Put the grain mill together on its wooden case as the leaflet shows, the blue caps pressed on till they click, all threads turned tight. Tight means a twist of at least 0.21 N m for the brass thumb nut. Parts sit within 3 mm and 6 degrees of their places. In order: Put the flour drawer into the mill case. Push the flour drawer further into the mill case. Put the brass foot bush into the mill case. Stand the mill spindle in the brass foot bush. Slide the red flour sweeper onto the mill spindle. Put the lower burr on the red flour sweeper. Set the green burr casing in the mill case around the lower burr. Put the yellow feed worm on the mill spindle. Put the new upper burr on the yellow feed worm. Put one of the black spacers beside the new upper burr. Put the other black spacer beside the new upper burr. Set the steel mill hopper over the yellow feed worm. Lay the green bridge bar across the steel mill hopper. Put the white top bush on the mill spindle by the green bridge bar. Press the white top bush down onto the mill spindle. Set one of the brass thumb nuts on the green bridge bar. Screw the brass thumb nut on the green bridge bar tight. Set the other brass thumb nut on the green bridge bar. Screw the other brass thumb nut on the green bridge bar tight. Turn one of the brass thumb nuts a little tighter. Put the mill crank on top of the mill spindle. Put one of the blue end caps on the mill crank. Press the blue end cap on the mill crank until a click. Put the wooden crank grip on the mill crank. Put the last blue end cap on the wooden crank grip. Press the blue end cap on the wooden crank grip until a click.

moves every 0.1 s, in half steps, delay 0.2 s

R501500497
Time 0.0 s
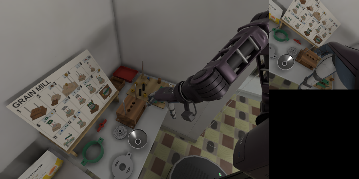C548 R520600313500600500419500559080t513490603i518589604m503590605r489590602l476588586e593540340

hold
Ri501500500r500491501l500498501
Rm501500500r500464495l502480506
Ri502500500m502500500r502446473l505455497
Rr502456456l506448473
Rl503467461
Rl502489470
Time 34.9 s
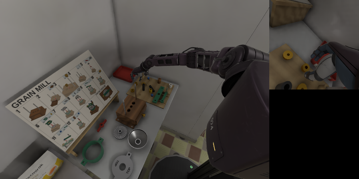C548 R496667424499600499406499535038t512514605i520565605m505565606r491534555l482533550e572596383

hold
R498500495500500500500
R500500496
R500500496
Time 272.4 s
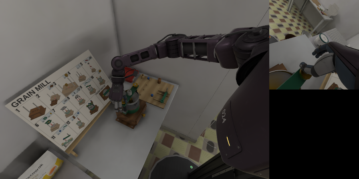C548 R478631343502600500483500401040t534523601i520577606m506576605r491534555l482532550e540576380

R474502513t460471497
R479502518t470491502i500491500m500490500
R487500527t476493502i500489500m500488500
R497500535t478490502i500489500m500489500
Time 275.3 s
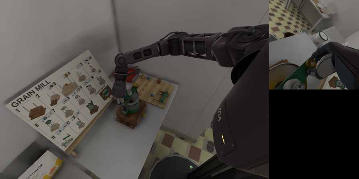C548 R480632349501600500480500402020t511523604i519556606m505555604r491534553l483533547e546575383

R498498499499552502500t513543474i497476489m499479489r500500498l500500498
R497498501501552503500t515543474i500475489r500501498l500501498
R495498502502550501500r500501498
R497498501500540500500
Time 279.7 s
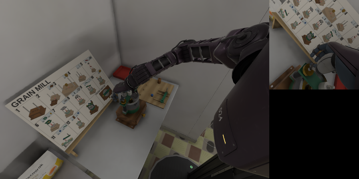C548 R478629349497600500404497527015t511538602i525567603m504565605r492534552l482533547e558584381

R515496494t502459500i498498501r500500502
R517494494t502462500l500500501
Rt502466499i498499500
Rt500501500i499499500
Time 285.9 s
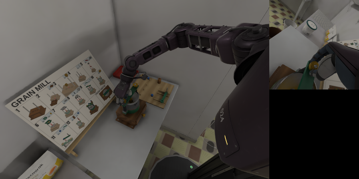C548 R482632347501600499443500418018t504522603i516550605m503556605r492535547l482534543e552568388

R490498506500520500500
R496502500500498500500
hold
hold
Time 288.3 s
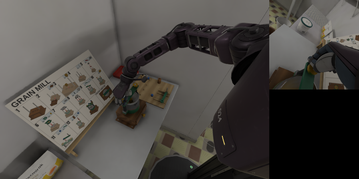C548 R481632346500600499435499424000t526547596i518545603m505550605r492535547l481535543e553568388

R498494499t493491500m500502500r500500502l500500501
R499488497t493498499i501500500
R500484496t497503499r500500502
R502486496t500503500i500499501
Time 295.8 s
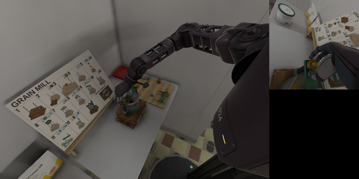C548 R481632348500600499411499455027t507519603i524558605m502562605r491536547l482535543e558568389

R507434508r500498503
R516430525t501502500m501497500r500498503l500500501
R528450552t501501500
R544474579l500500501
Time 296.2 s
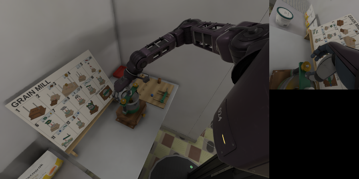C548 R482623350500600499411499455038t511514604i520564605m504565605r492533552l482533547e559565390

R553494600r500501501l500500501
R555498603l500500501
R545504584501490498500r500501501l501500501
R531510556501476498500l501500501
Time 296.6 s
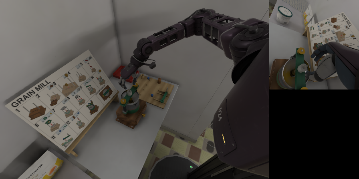C548 R490618366500600499411499455036t512515604i520564605m505563605r492533554l482533548e570557393

R514516528500464500500r500500501
R503518511502460501500l500500501
R501520503502458501500
R501520498501456498500
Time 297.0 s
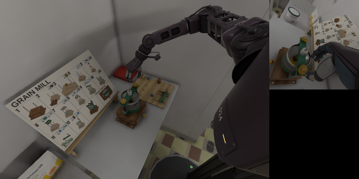C548 R496620377500600499419499441036t512515604i520564605m505563605r492534555l482533549e576554393

R499518497501458498500
R499518497502458501500
R499520497502458501500
R500520496500458500500
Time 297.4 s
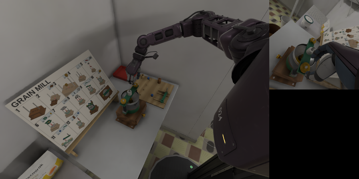C548 R496624377500600500439500420036t512515604i520564605m505563605r492533556l482533550e570559393

R499516497501464498500e464514494
R499512497501472498500e471508495
R501506498502482501500
hold
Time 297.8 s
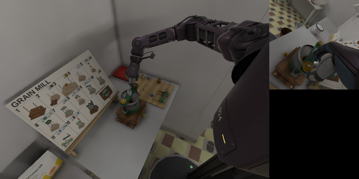C548 R495628377500600500462500407036t512515604i520564605m505563605r492533556l482533550e564563391

hold
hold
hold
R499512497
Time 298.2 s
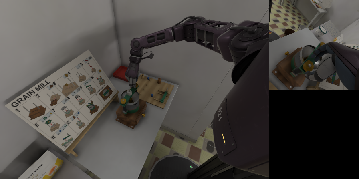C548 R496628377500600500468500405036t512515604i520564605m505563605r492533556l482533550e562563391

R500522496499500497500
R502520496
hold
hold
hold
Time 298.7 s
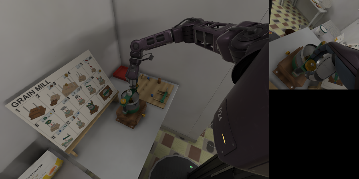C548 R496631377501600500468500405036t512515604i520564605m505563605r492533556l482533550e561565391

R499498497t500505500i500496500m500495500
hold
R499500497i500496500m500495500
Rt500504500i500496500m500495500
Ri500496500m500495500
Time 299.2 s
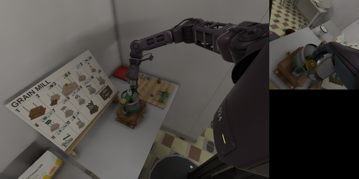C548 R496631377501600500468500405030t512518604i520561605m505560605r492533556l482533550e561565391

Rt500503500m500501500
Rt500498500i500496500
Rt501508499i499498500m500495499
Rt503525492i498490497m499486495r500500498l500500499
Rt503528490i498488496m499485494l501500498
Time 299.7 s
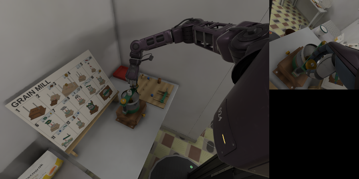C548 R496632377501600500468500405026t512519604i520557605m505558605r492533556l482533550e561565391

Rt503530488i498486495m499485493r500500497
Rt503531487i498484495m500484493l501500498
Rr500500498l500500498
Rr500500498l500500498
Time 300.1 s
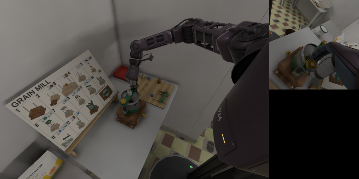C548 R496632377501600500468500405021t513522604i520557605m504556605r492533554l482533548e561565391

Rr500500498l500500498
Rt504531486i498484494r500500498
Rt504534484i498483494m500483493r500500498l500501498
Rt505537480i498481492m500481491r500500498
R502498496502508501500t505539479i498479492m499480490r500501498
R502498496502520501500t505541476i498478491m498479489l500501499
R502498496500534500500
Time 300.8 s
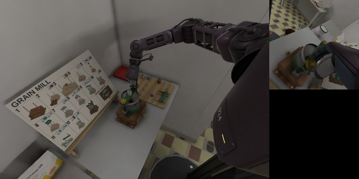C548 R495632377501600500467500405020t513523604i519556605m506556605r492533549l482534544e561565391

R500498496500544500500m502482491r500501499
R506498494500548500500m496480490
R507498495500550500500
R505498496500550500500t511541476i491482492r499501499
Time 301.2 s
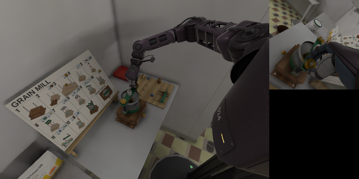C548 R495632377501600500449501414018t511523604i526554604m510554604r492534548l482535543e565563391

R503498495500550500500m494478488
R502498496502550501500t516539477
R501498498502548501500t519540476r500501500
R500498500502546501500
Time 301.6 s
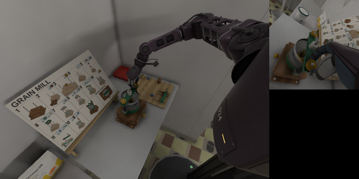C548 R496632377501600500423501436017t503525603i520554604m509555605r491535547l482535543e571560392

R500498500500542500500
R500498500500534500500t522540475
R500498500500524500500
R500498500501518498500
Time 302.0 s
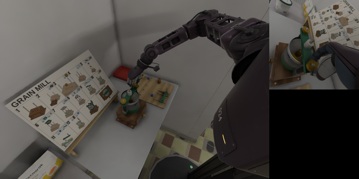C548 R496632377500600500407500462017t502525603i519554604m507555605r491536547l482535543e575558393

R501498498501514498500
R501498498501514498500
R499498497500500500500t521541474i498479491m497477488
hold
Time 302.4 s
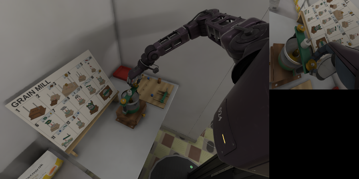C548 R496632377501600500403501474018t505524603i519555604m507555605r491536547l482535543e576558393

hold
Ri500479491m499480489
hold
hold
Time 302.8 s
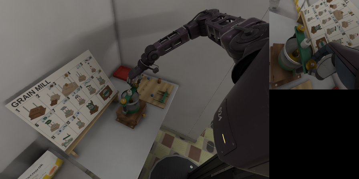C548 R495632377501600500404500473019t508523604i516556605m504554604r491536547l482535543e576558393

R504500493500508500500t515543473m497479488
R505500491500514500500
R505500491500520500500
R505500491500522500500m499480489
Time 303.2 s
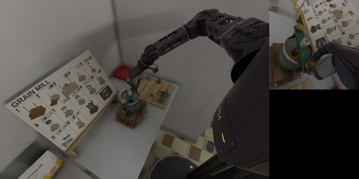C548 R495632378501600500403501475020t511522604i517556605m507554604r491536547l482535543e576557393

R504500493500522500500
R502498492500520500500m500482491
R502498492500522500500t514541474i501477491m503485493
R500498491500524500500
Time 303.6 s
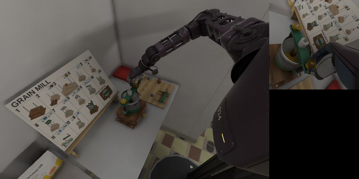C548 R496632377501600500401501487019t512523604i516557605m502553604r491536547l482535543e577558393

R500500491500526500500
R501500487498524499500t512540475m499481490
R501498485498522499500m498480489
R501500485498522499500
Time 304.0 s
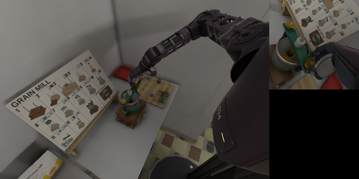C548 R496632378501600501400501499018t513524604i524556605m506553604r491536547l482535543e577558393

R501500485500522500500m496478488
R500498484499520502500t514540475i492477490m499483491
R500498484499520502500m500485492
R500498484498520499500
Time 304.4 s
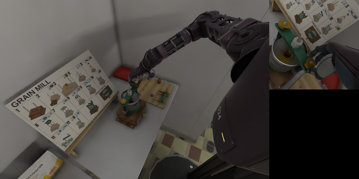C548 R496632378501600501401501516015t512525603i526555605m504551603r491536547l482535543e577559392

R498498483498522499500i492476489m498484491
R499498481498520499500m497482489
R499498481499516502500t507538477i494479491m496483490
Ri499479492m497485492
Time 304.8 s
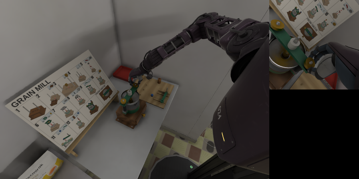C548 R496632379501600501404501527016t511525603i525556605m508551604r491536547l482535543e576561392

R496496482
Rt513533480i499477490
hold
Rt509523490i499485495m500491495
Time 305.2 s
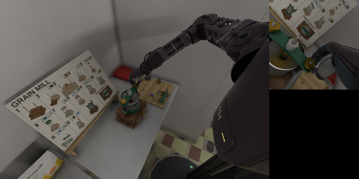C548 R496632379501600501407500536010t505530601i518557605m504549603r491536547l482535543e576562392

R496498482t502506498i499497499m500498499
Rt500499500i499502500m500502500
R498498483t500497500i499504500m500503500
R499496486t502492500i499507500m500507500r500500501l500500501
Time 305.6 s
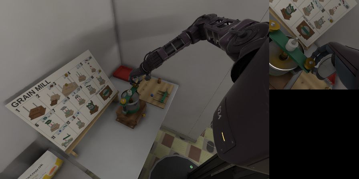C548 R496632379501600501407500537011t504529601i520557605m505549603r491536547l482535543e576562392

R498496487t507488502i500510500m501511501r500498503l500498502
R499496490500488500500t510487503i501506501m501511502r500497503l501497503
R499498493500454500500t509491502i501500500m502509501r500498504l500499503
R503498499500424500500t504498501i501496500m501503501r500500505l500500503
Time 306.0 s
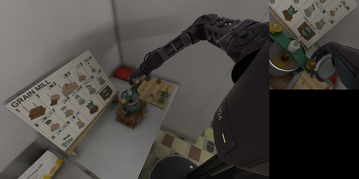C548 R496632377500600500407500536028t505521602i519564605m504558604r491535548l482535544e576562392

R501498503500418500500t500502500m500499500l501500502
R499496502499426502500l501499502
R498498499500432500500r500500502l501499502
R499498497500432500500m500499500
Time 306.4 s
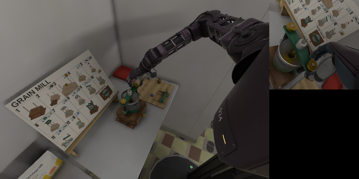C548 R496631376501600500400501503039t513513604i520564605m506566605r492534553l482533547e577558392

R499500497500426500500l500500501
R498500495500418500500
R498498495500408500500
R498498495498402499500
